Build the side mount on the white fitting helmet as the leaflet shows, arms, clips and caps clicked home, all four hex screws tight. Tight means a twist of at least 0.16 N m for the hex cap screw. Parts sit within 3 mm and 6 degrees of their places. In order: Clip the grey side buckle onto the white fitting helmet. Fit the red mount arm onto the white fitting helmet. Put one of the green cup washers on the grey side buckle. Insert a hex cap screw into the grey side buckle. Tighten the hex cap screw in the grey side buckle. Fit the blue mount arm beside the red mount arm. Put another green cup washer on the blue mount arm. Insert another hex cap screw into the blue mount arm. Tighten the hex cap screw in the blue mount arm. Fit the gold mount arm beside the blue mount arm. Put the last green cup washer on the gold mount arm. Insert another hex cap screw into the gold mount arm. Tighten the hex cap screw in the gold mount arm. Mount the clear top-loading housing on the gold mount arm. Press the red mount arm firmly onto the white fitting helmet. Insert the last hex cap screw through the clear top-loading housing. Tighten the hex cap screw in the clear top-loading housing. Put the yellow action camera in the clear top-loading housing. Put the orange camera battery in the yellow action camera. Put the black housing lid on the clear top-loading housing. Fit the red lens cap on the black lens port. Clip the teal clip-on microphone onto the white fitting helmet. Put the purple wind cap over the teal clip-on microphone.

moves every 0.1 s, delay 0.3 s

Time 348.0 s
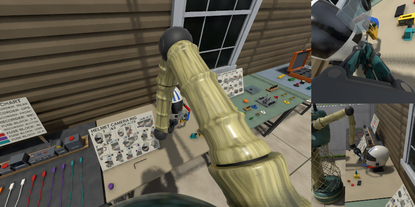C540 R535674406545546577528574439006e518528366 E485540

R504501501499498500500
R504500501
R504499502
R505500502
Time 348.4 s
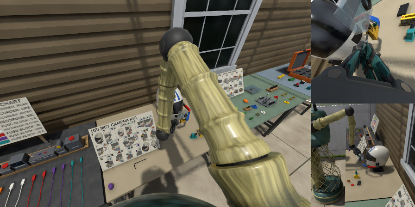C540 R537675407541546579530574440006e519529366 E485540

R499500500
hold
hold
hold
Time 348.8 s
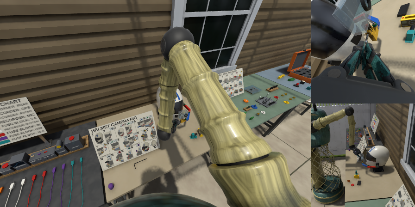C540 R538675407541547579531574440006e520528367 E485540

hold
hold
hold
hold
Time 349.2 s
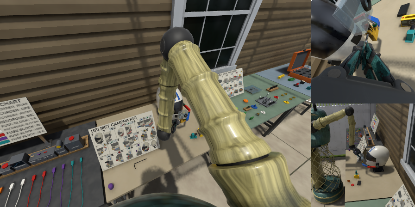C540 R538675407541547579531574440006e519528366 E485540

hold
R501500500
R502500500
R504500501
R506500502
R500500500
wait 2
